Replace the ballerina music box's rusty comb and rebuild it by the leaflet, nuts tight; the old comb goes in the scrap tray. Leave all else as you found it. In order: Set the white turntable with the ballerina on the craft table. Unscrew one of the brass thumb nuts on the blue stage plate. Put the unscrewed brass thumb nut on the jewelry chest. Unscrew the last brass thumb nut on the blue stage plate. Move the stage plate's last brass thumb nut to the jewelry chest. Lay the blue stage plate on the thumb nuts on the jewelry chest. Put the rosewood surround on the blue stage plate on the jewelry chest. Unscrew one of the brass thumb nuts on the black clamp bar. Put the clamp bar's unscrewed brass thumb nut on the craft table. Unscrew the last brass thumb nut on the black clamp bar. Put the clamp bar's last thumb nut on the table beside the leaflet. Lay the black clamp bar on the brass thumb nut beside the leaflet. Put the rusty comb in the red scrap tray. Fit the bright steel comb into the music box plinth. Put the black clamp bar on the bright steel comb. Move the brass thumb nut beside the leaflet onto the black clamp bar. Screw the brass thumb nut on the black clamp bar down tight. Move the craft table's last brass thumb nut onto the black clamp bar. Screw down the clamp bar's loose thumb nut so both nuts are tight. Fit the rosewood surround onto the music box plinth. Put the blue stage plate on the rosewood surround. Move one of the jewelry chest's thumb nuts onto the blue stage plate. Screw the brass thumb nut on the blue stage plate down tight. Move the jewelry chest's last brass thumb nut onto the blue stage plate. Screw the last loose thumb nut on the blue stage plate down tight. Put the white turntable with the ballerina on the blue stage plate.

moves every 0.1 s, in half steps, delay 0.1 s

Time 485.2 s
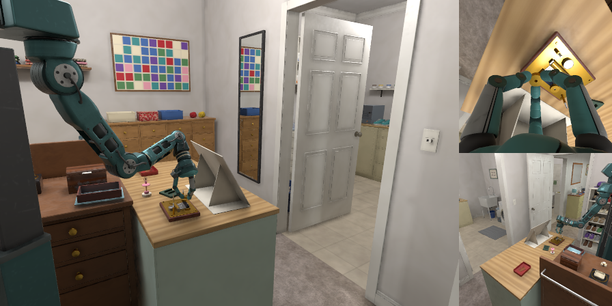C513 R460611524501600502438499578019t500483652i516509652m484509652e410565484

R497502531501504502500
R498502523
R497500513500502500500
hold
hold
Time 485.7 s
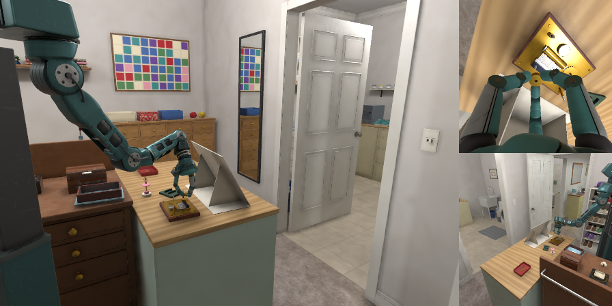C513 R459611531501600502440499580019t500483652i516509652m484509652e411561489

hold
hold
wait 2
R502510499500504500500
R502518499498510501500
R502520499498514501500
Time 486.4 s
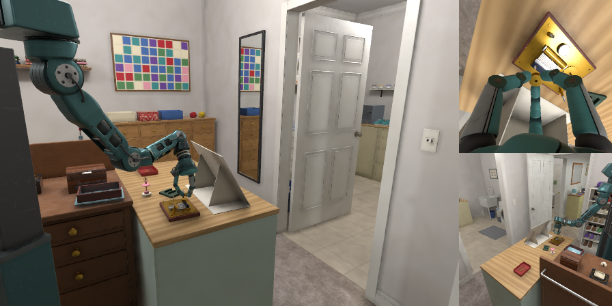C513 R459612531501600502441499581019t500483652i516509652m484509652e411561489

R502520499498514501500
R502518499498510501500
R500512500498508501500
R500510500500510500500
R500512500500510500500
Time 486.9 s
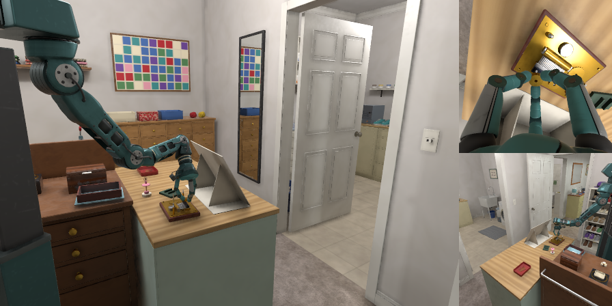C513 R459617531500600500450500587019t500483652i516509652m484509652e413559491

R500512500498508501500
R500508500500506500500
R500506500i488492494m511495495
R500508500
R498508501
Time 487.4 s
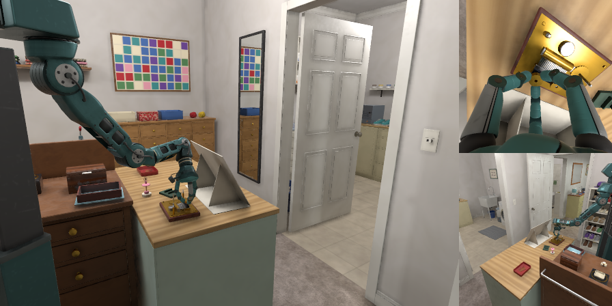C513 R459619531500600500456500590019t500483652i516509652m484509652e414559492

R500508500i488492494m511495495
R500506500i488492494m511495495
R500506500i489492494m511495495
Ri488492494m511495495
Ri488492494m511495495
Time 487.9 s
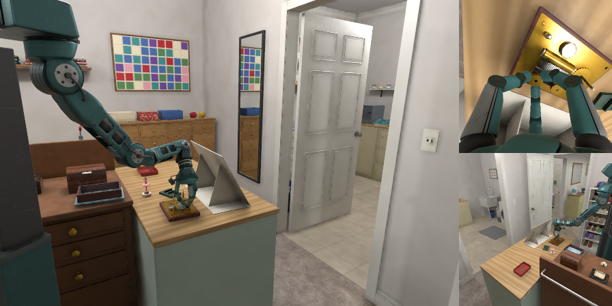C513 R459622531500600500456500590019t500483652i516509652m485509652e414559492

Ri488492494m511495495
Ri488492494m511495495
Ri489492494m511495495
Ri489492494m511495495
Rt500507497i491494495m508496496
R500502500t500502499i497498499m503499499
Rt500499500i501500500m499500500
Rt500499500i501501500m499501500
R500500500t500498500i502501500m498501500
Rt500498500i502501500m498501500
R500498500t500494500i505503500m495503500
R500496500i504502500m496502500
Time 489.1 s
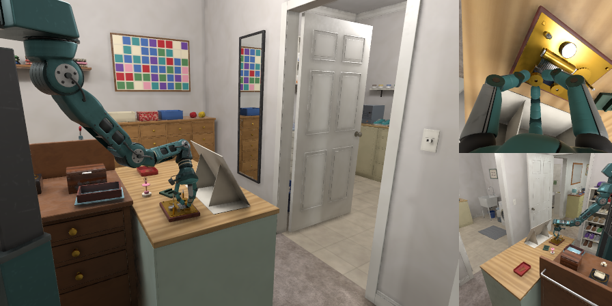C513 R459622531500600500456500590025t500480653i519511653m482510652e414559492

R499496498
R504496492
R509498482
R513500474
R514502473
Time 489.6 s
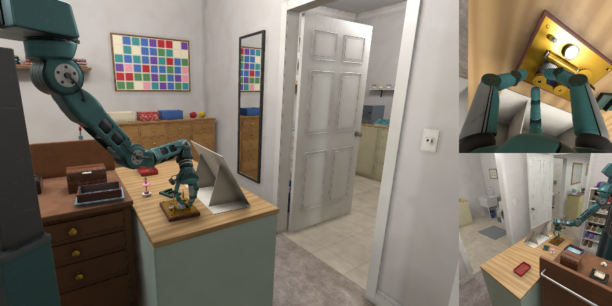C513 R460621529500600500456500590033t500475653i522513653m479512652e414559491

R513500503
R506500536
R503500554
R503498554500500500500i496498499
R486498527
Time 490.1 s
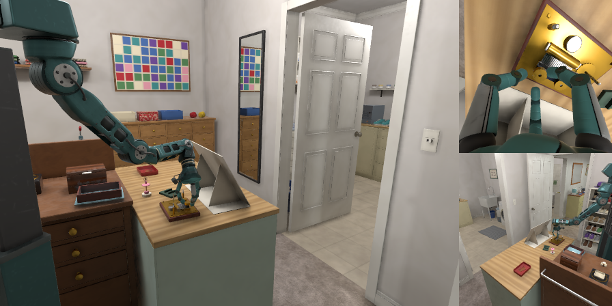C513 R462621534500600500456500590036t500475653i525514654m479512652e416556494

R464500493500498500500
R451500475502490499500
R449500469503486500500
R480500472501494502500t500505498
R520502474498508501500
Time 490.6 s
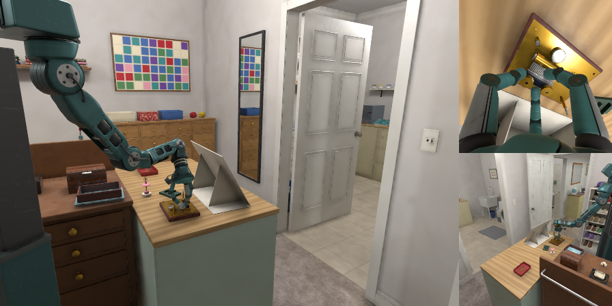C513 R453621531501600501450499587034t500474653i522512653m479512652e410561491

R545502474498512501500
R550504473498508501500t500499501
R533502496498504501500t500499501
R512498531
R502496553
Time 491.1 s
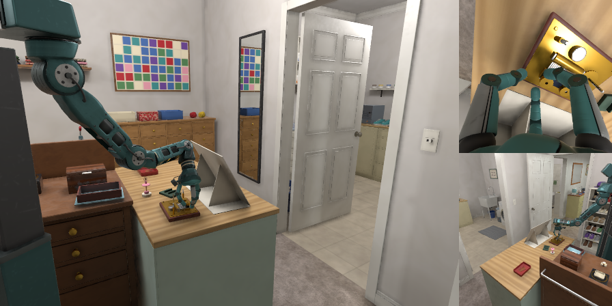C513 R462621527499600500456500590035t500475653i523513653m478513652e415560490

R503498562i497498499
R506500542i495497498
R504502515
hold
hold
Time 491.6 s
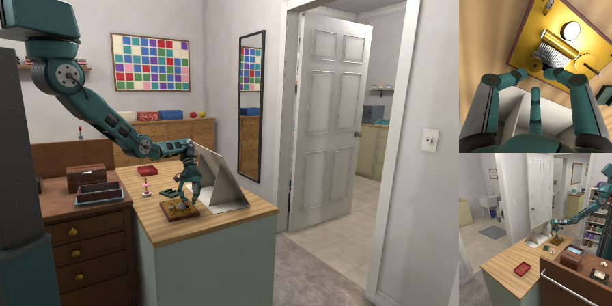C513 R463621537500600500456500590034t500475653i522512652m478513652e418551499

hold
hold
R498502504
hold
R500500500
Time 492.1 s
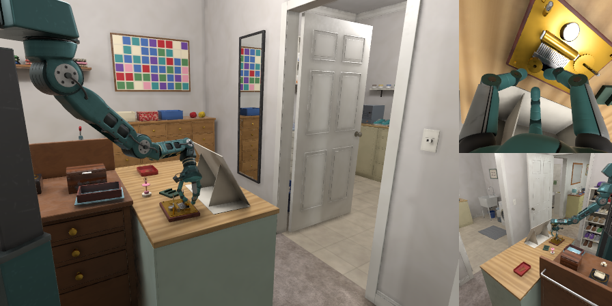C513 R462621537500600500456500590034t500475653i522512652m478513652e418552499

hold
hold
hold
R481500492
R459502481
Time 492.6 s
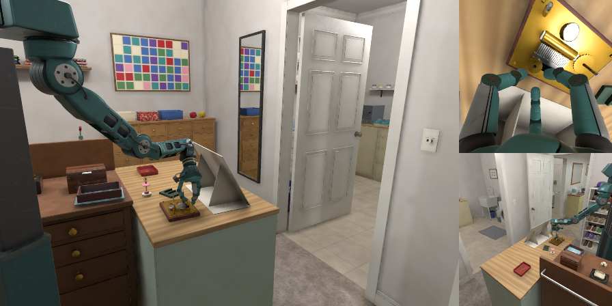C513 R462621537500600500456500590034t500475653i522512652m478513652e418551499

R449502475502492499500
R449502472501484502500
R481500474501494502500t500506498
R521500472498508501500t500504498
R544502472498510501500t500501499
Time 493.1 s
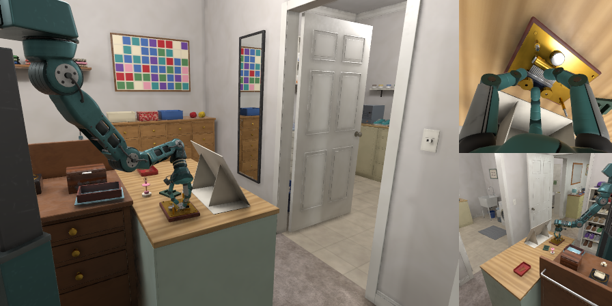C513 R454621530500600501451499587034t500475653i522512652m478513652e410562489

R548502474497508500500
R533502499
R514498533500502500500
R503498554
R501498558
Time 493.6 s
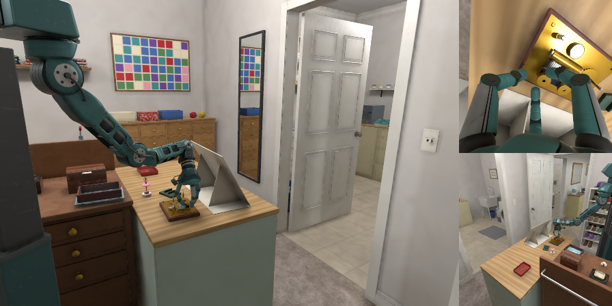C513 R461621530499600500456500590037t500475652i526515653m478513652e416558492

R485500530
R465502495
R454500475503492500500
R448500467501484502500t500502500
R476500470500494500500
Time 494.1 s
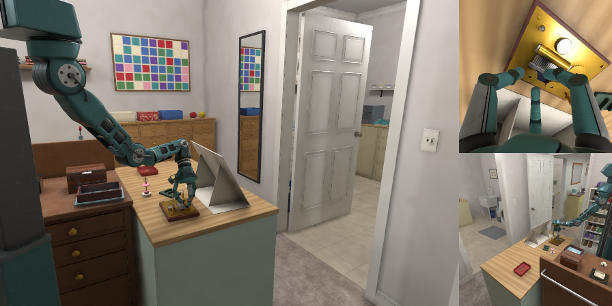C513 R456621533500600501452499588036t500470653i522512652m478513652e413558493

R517500473500508500500t500504499
R544502475498512501500t500501500
R550504475
R534502498498504501500
R515498531
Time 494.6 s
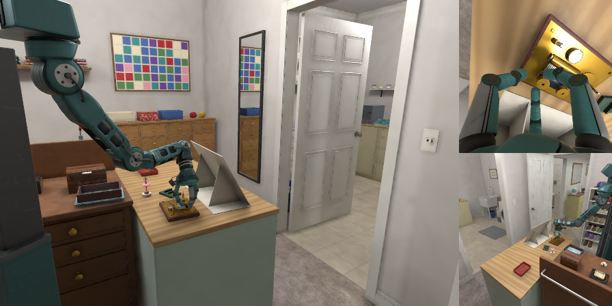C513 R461622527500600500455500589034t500475653i522513652m478513652e413561489

R503496554i499499500
R499498560i495497499
R485500533i493496498
R466502496500498500500i497498499
R454500475503492500500
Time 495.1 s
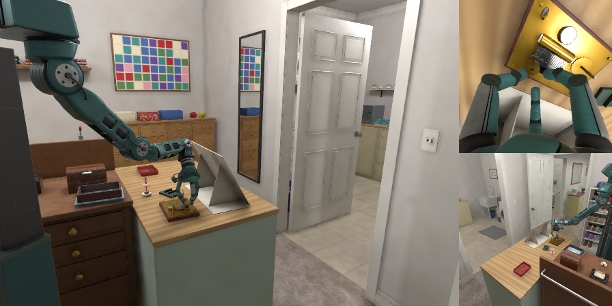C513 R460621536500600500456500590032t500475653i520512652m478513652e417553497

R448500467501486502500i502501500
R475500469500494500500
R516500472500508500500t500505498
R543502473498512501500t500501499
R548504477497508503500i500500501
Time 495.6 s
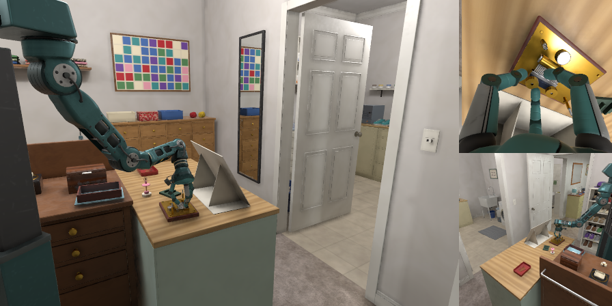C513 R456621529501600501454499589035t500475652i522513652m476514653e411562489

R534502501
R514498533
R503496554
R501498558i493496497
R487500531i491495497
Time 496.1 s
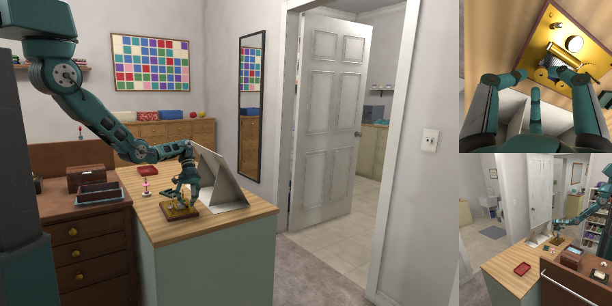C513 R461621533500600500456500590037t500475652i526515654m478513652e417555495

R465502498500498500500i497498498
R453500474502492499500i500500501
R451500468503486500500i502501501
R476500468501496502500
R515500475498508501500t500505499
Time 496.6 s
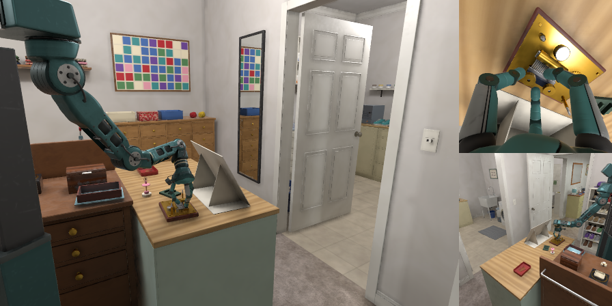C513 R454621531500600501450499587035t500473653i522512653m478513652e410561491

R542502476498510501500t500501500
R548504477498506501500
R532500502
R514498533
R504496556i496497498
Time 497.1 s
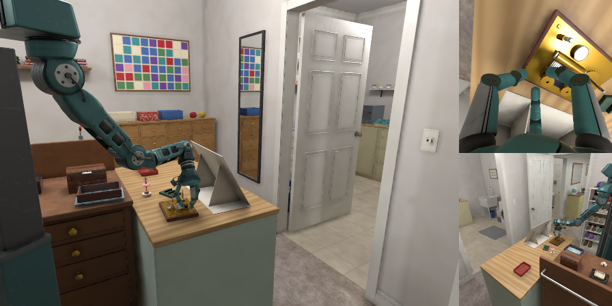C513 R461622528499600500455500589037t500475652i527516654m478513652e415560490

R502498560i492496497
R485500533i490494497
R465502498i496498499
R454500475502492499500i500500501
R452498469503486500500i502501501
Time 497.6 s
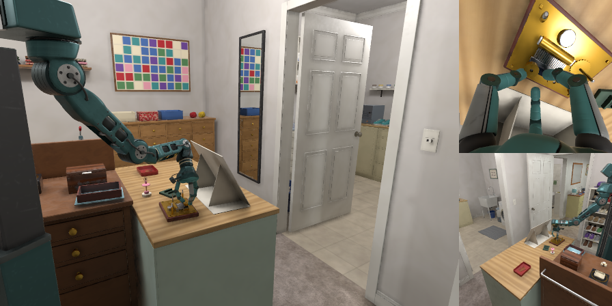C513 R458621535501600500455500589034t500473653i520512652m478513652e415556496

R476500468501496502500
R517500473498508501500t500505499
R542502476498510501500t500501500
R546504478498506501500
R532502502
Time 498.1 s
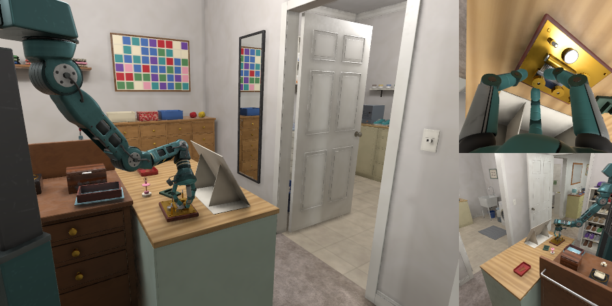C513 R459622527500600501455499589034t500475652i522513653m477513653e412561489

R514498533
R504496556500502497500
R502498560i493496498
R487500531i491495497
R465502498500498500500i496498499
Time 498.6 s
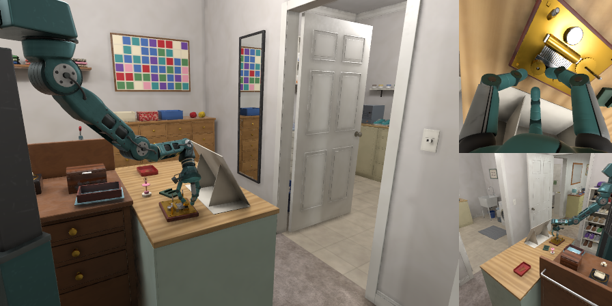C513 R461621536500600500456500590034t500475653i523513653m478513652e418553497

R454500475503490500500i499500500
R453498471503486500500
R485500479500498500500i501501500
R527500496498504501500t500505498
R534502504498472501500t500501499
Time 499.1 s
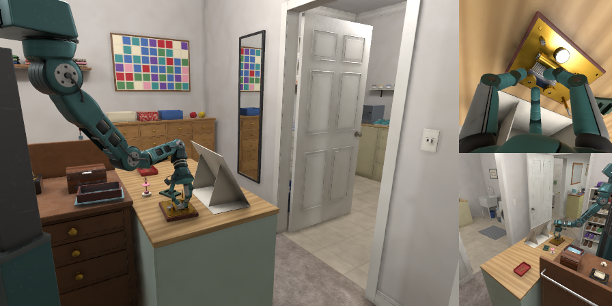C513 R455621531501600501452500588034t500474653i521512652m478513652e410561490

R518502503498432501500
R503500497500412500500
R498498494502408499500
R496498495500408497500
R500500500502408499500
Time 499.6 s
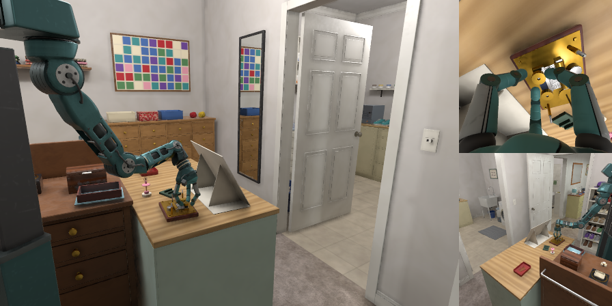C513 R458621531499600500408499540034t500475652i523513652m478513652e407566484

R501502502500406500500
R503502500500406500500
R500502500502408499500
R499500498502414499500
R497500497502446499500
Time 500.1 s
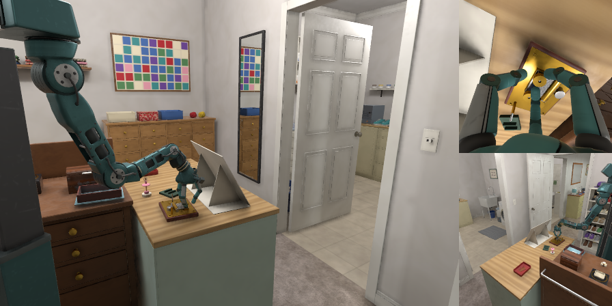C513 R458622532500600500410500456033t500475652i522513652m479512652e403571473

R500504497
R502506499500498500500
hold
hold
hold
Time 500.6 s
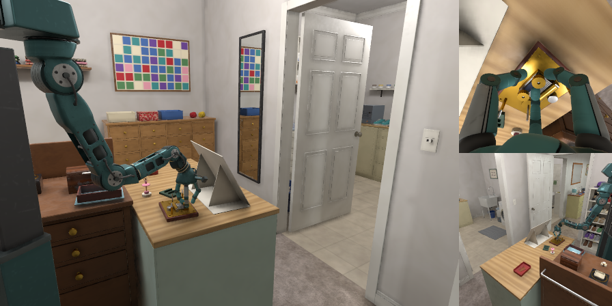C513 R459622531500600500418500442033t500475652i522513652m479512652e402572470

hold
hold
R502498499
hold
hold
hold
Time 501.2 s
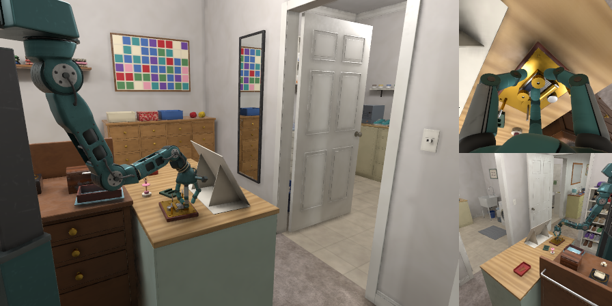C513 R459622531500600500418500443033t500475652i522513652m479512652e402572470

Rt500504500i496498500m504498500
hold
Ri496498500
Rt500504500i496498500m499500500
Rt500504501i496498500
Ri499500500
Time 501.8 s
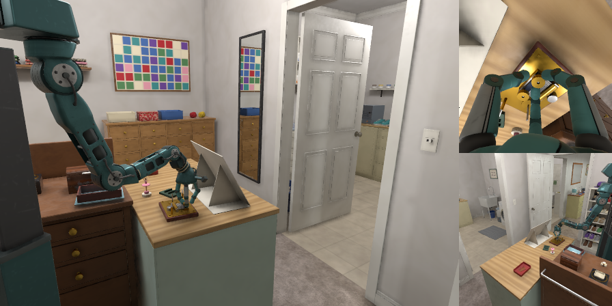C513 R459622531500600500418500443026t500480652i518510653m480512653e402572470

Rt500504500i501500500
Rt500506500
hold
Rt500505500
Rt500506500
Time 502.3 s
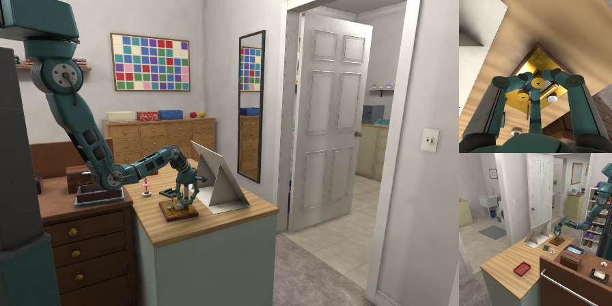C513 R459622531500600500418500443022t500487653i518511653m479512653e402572470

Rt500502500i499499500
Rt500504497i494496497m506496497
R499502498t500508495i488493495m511493495
Rt500511494i486492493m514492494
hold
Rt500509495
hold
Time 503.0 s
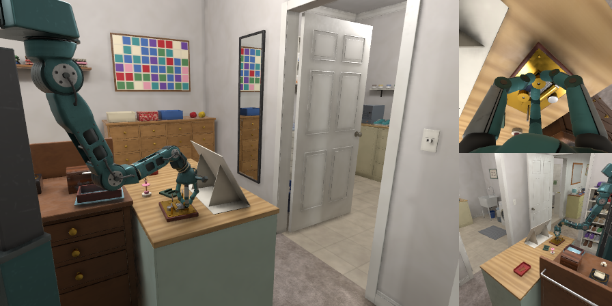C513 R459622531500600500418500443016t500491652i516509652m481511652e403572470

hold
R499500498500532500500
R499500498498564501500
R497500500500578500500
R497498503500578500500
R497498503500578500500
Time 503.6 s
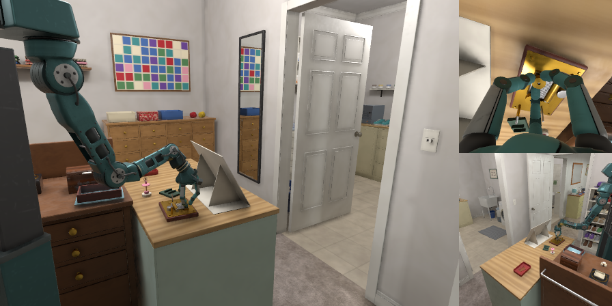C513 R459622531500600500401500483016t500490652i516509652m482511652e403571474

R497500505500580500500
R498500507500580500500
R498498510500580500500
R499498511500580500500
R500498513502578499500i487491493m511493495
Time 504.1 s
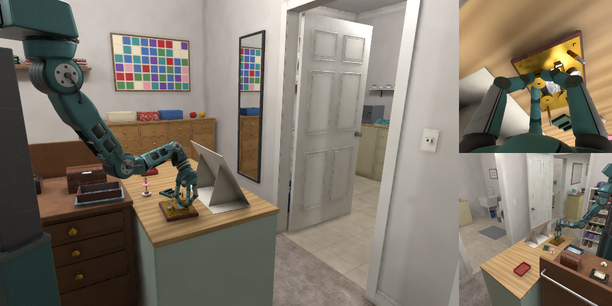C513 R459622530499600500415499553016t500490652i517510652m482510652e407566483

R502498512500578497500
R502498512500574500500i487491493
R503498510500548500500i487491493m511493494
Ri487491493m511493494
R503498507i487491493m511493494
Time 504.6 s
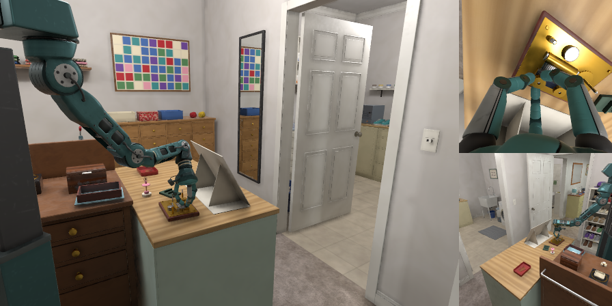C513 R458622530500600500457500590016t500490652i517510652m482510652e414559492

Rt500508496i487491493m511493495
Ri488490493m511493495
Ri488490493m511492495
R501502502500500500500i488490493m511492494
Ri488490493m511492494
Ri488490493m511492494
Ri488490493m511492494
R500500500i488490493m511492494
Ri488490493m511492494
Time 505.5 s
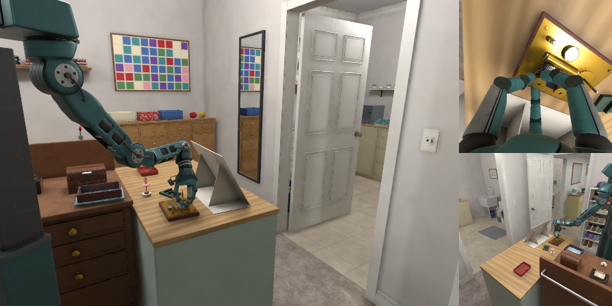C513 R458622530499600499457500590016t500490652i516509652m482511652e414559492

Ri488490493m511492494
Ri488490493m511492494
Ri489490493m511492494
Rt500503498i495495497m505496497
Rt500499500i500500501m501500500
Ri501501500m499500500
Rt500498500i501501500m499501500
Rt500498500i502501499m498501500
Rt500497500i503501500m497502500
Rt500488500i507504500m494504500
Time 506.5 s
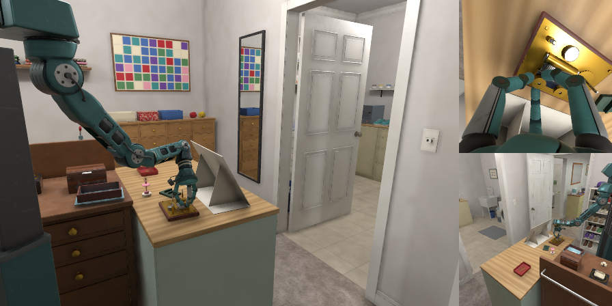C513 R458622530499600500457500590021t500488652i518511652m480512652e414559492

Rt500488500
Ri503502500m498501500
R500500500t500496501i499499501
Rm503498501
Ri498499500m503498501
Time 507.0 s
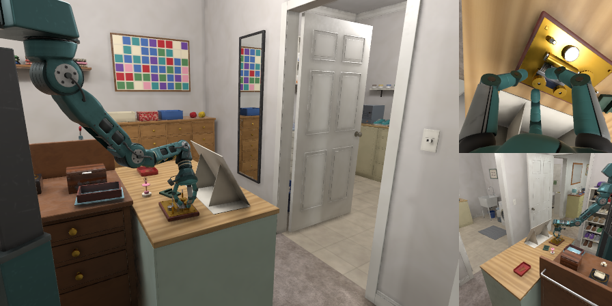C513 R458622530500600499457500590037t500475652i524514652m475515652e414559492

hold
hold
hold
R498496507
R496494514502500499500
R497494513502498499500
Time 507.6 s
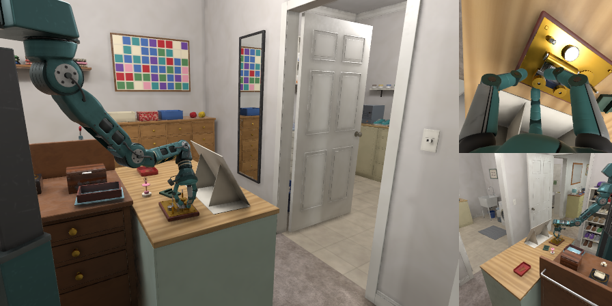C513 R458622530499600499457500590034t500475653i522513652m478513653e414558492

R501498502500496500500
R511498478500496500500
R521500462
R517500489
R508500529
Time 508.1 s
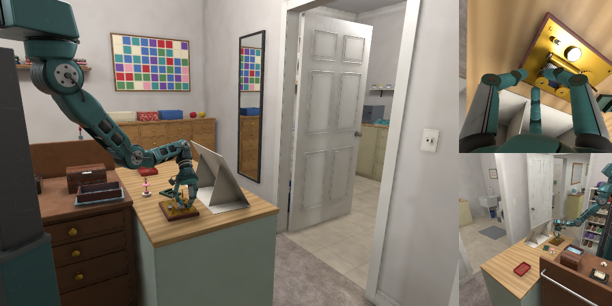C513 R460621528500600500455500589034t500475653i522513652m478513653e414560490

R504500553
R503500554
R484500528i494497499
R464500493500498500500
R453500474503492500500i499500500
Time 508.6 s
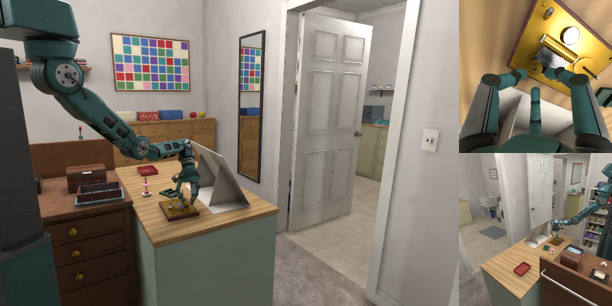C513 R460621537500600500455500589035t500475653i523513653m478513653e416553498

R449500469501486502500t500502499
R480500472500496500500t500505498
R521500475500508500500
R544502475498510501500
R550502473498508501500
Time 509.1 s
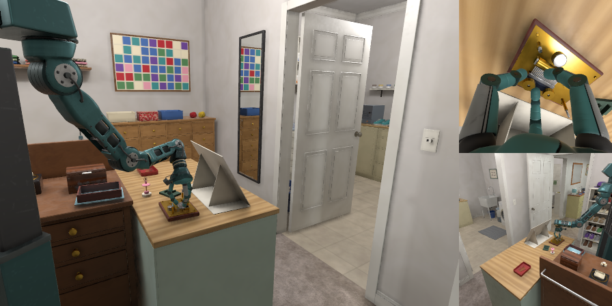C513 R454621530500600501452499588035t500475652i522513653m476514653e410562489

R534502498498504501500m505497499
R514498533m502499499
R502496553
R501498558
R485500533i494496498
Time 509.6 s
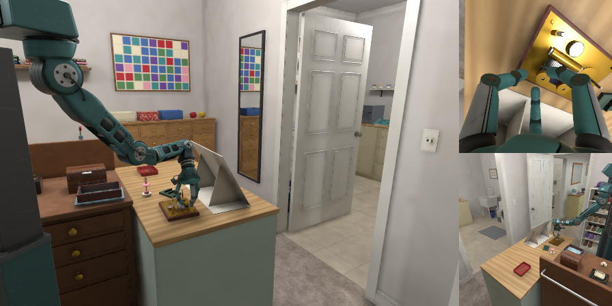C513 R461621532499600500455500589037t500475652i527516654m478512652e416555495

R465502495500498500500
R455500472502492499500i499500499
R448500467501488502500t500501500
R481502477500498503500i501500500
R525500495t500504499
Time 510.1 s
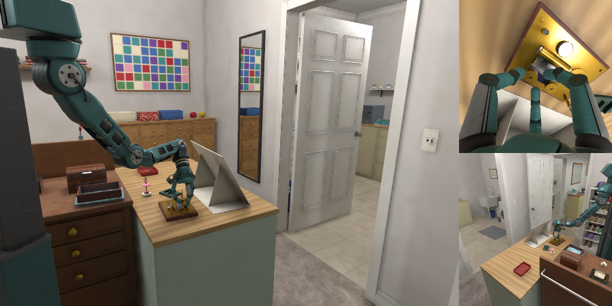C513 R454621533500600501450500587035t500472653i521512652m478513652e410561491

R534502504498472501500t500501500
R520504502498432501500
R506500498500412500500
R498496494502408499500
R496496495502408499500
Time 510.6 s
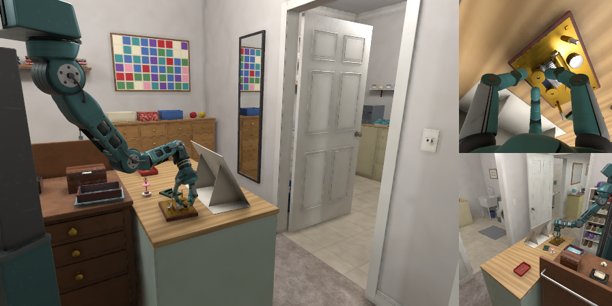C513 R458622533499600500421499561035t500475653i523513653m478513652e409564487

R497500500502408499500
R501502502502406499500
R503504500502408499500
R502502499500408500500
R500500497502414499500
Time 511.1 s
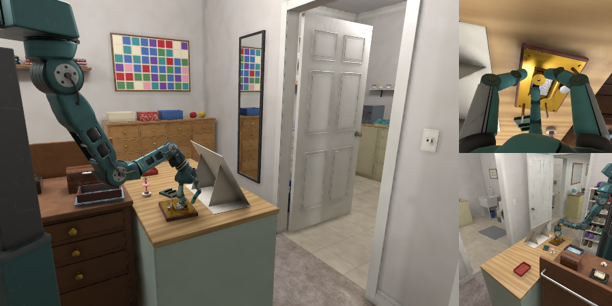C513 R458622532499600500402499479034t500475653i522513652m479512652e403571475

R499500498502446499500
R499504498
hold
R502504499500500500500
hold
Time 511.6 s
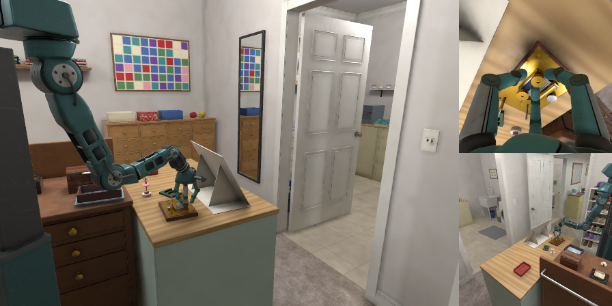C513 R458622532500600500419500441034t500475653i522513652m478512652e402572470

hold
Rt500503500i498499500m502499500
Rt500505500i496498500m504498500
Rt500505500
Rt500505500i496498500m504498500
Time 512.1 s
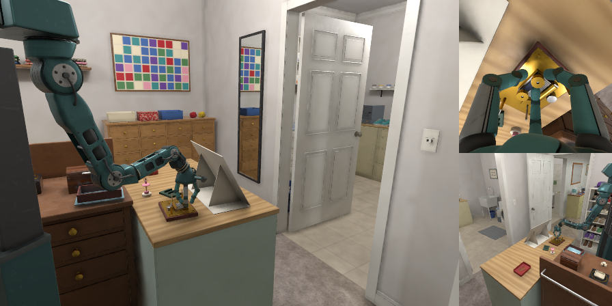C513 R458622532500600500419500441030t500477653i521512652m480512652e402572470

Rt500505500i496498500m499500500
R500500500t500505500i496498500
Rt500505500i501500500
Rt500505500i501500500
Rt500505500
